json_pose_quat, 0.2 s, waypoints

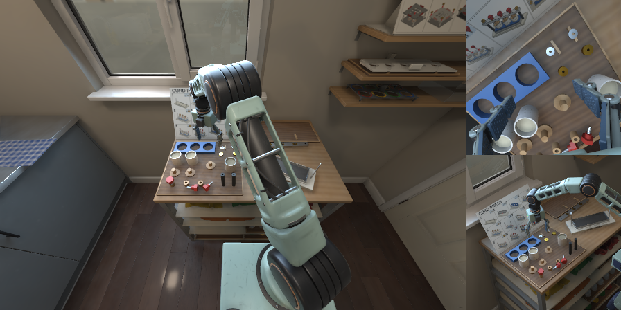R 587 263 996, 1 -2 -100, -37 -93 1, 110. Base. Camera -2 135 1561, 65 0 -76, 1 -100 0
{"arm": {"position": [0.587, 0.263, 0.996], "rotation": [0.009, 0.982, -0.191, 0.007], "gripper": 0.110}, "base": [0.000, 0.000, 0.000]}

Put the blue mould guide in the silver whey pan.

{"arm": {"position": [0.606, 0.310, 0.983], "rotation": [0.003, 0.994, -0.106, 0.006]}}
